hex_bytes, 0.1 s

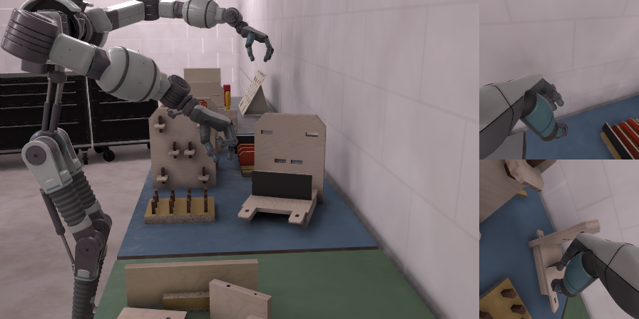R -56 395 1488, 22 86 -47, 93 -5 36, 11, tips 22 35 153, 23 80 155, 9 54 93. L 92 150 2375, 3 88 -47, -100 1 -5, 42, tips 21 -27 153, 34 -89 154, 9 -89 154. Base. Camera 565, 0 26 96, 100 1 0

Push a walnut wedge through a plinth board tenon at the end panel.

7B77528DC83F7B28C5F0A8007DC8177F185C81A7F380081A800800800800800800A53800800800800800800800800800800800800
